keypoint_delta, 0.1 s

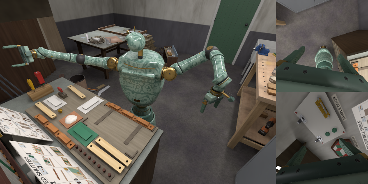R -844 375 861, -47 -20 -86, 24 91 -35, 110. L 465 609 637, 0 100 0, -91 0 -42, 110. Base. Camera 827, 1 61 80, 100 -1 0

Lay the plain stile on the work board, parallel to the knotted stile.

R500504496503502496502505502 L500500500 B500500500
